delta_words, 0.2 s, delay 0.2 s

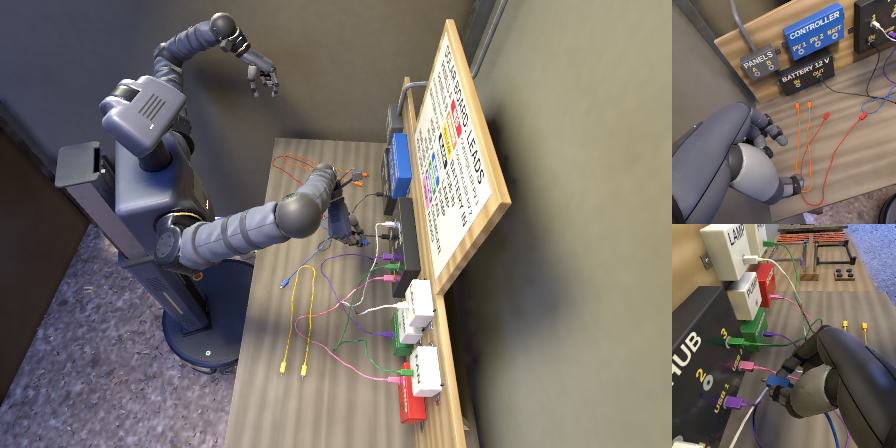R 119 910 559, 63 77 -11, -18 0 -98, 0, tips 16 36 124, 16 59 126, 6 45 63, -10 43 56, -22 42 51. L -198 755 1023, 2 97 -26, -100 1 -6, 24, tips 16 -20 125, 15 -74 126, 6 -43 74, -10 -40 66, -22 -39 59. Base. Camera 1116, 4 83 56, 100 -5 0

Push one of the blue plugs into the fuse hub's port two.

R right 62 down 16 near 2 ccw 4 close 1t503530486i506468484m500499500r500500500l500500500 L away 1 open 1t500500500i500500500m500500500r500500500l500500500 B500500500
